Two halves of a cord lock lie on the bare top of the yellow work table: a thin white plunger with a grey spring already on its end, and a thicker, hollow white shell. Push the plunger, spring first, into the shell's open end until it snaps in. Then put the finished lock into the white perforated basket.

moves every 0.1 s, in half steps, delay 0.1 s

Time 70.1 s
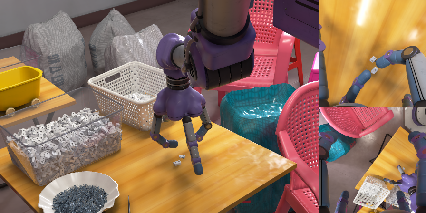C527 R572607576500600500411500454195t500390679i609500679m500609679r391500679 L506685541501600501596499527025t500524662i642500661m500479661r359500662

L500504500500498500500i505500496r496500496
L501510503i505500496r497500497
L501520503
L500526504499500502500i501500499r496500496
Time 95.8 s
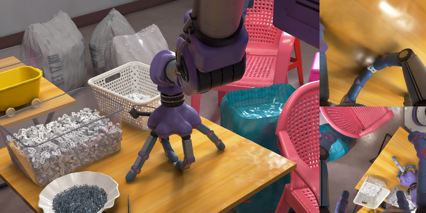C527 R572607576500600500411500454195t500390679i609500679m500609679r391500679 L503694532502600494454506588012t500516662i637500665m500484662r362500663

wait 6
L498506495
L498508495499500497500
hold
hold
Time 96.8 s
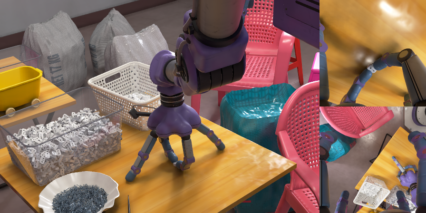C527 R572606576500600500411500454195t500390679i609500679m500609679r391500679 L503694532503600494454507588012t500515661i637500665m500484662r362500663

hold
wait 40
L499504497t500499499i500500501m500502499r501500501
L499502497501500498500t500499500i501500500m500501500r500500501
L499502497t500502500m500498500r501500500
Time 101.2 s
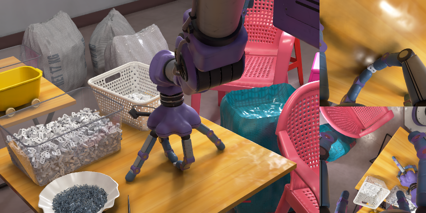C527 R571607576500600500411500454195t500390679i609500679m500609679r391500679 L503694532503600494454507588012t500516662i638500665m500484662r361500663

L499500497t500504500m500495500r500500499
Lt500507500i502500499m500493500r498500498
Lt500506501r494500496
Li503499497r496500497
